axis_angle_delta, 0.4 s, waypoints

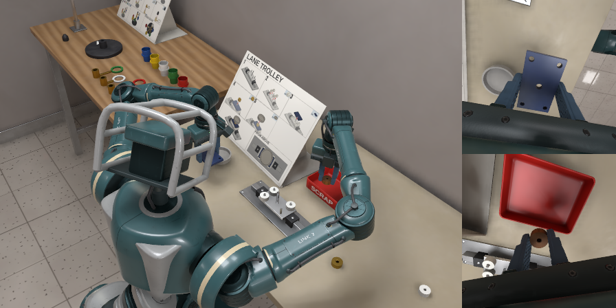R 533 -128 96, -1 0 -100, 36 -93 0, 27. L 336 191 106, 0 0 -100, -99 12 0, 54. Base. Camera -360 -650 1029, 52 55 -65, 73 -69 0

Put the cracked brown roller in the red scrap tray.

right position: 4.2 -0.9 -0.3; rotation: -0.13 -0.99 0.06 0.6; gripper: 1.6
left position: 0.0 0.0 0.1; gripper: 4.2
base: 0.0 0.0 0.0
